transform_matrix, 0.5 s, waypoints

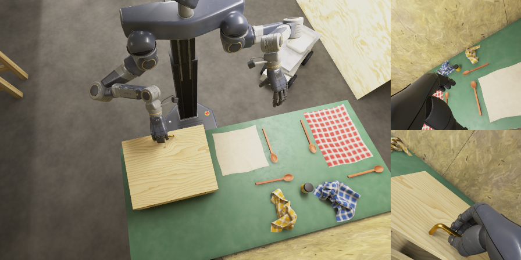R 403 -209 1069, 16 -1 -99, 99 -2 16, 0, tips 15 39 124, 22 52 125, 4 52 125, -12 56 121, -28 53 110. L 373 305 1222, 0 0 -100, -97 -24 0, 96, tips 15 12 123, 21 -106 124, 4 -106 125, -13 -107 122, -28 -104 102. Base. Camera 805 -150 2060, -38 9 -92, 24 97 0
right matrix: 0.020 0.987 0.160 0.403 1.000 -0.019 -0.005 -0.209 -0.002 0.160 -0.987 1.069; gripper: 0.000; thumb: 0.015 0.039 0.124; index: 0.022 0.052 0.125; middle: 0.004 0.052 0.125; ring: -0.012 0.056 0.121; little: -0.028 0.053 0.110
left matrix: 0.239 -0.971 -0.002 0.373 -0.971 -0.239 0.002 0.305 -0.003 0.001 -1.000 1.222; gripper: 0.096; thumb: 0.015 0.012 0.123; index: 0.021 -0.106 0.124; middle: 0.004 -0.106 0.125; ring: -0.013 -0.107 0.122; little: -0.028 -0.104 0.102
base: 0.000 0.000 0.000

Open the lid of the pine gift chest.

right matrix: 0.029 0.988 0.155 0.407 0.999 -0.031 0.012 -0.209 0.017 0.154 -0.988 1.083; thumb: 0.019 0.070 0.109; index: 0.019 0.033 0.115; middle: 0.004 0.044 0.121; ring: -0.012 0.051 0.119; little: -0.025 0.047 0.107
left matrix: 0.239 -0.971 -0.001 0.373 -0.971 -0.239 0.002 0.305 -0.002 0.001 -1.000 1.222
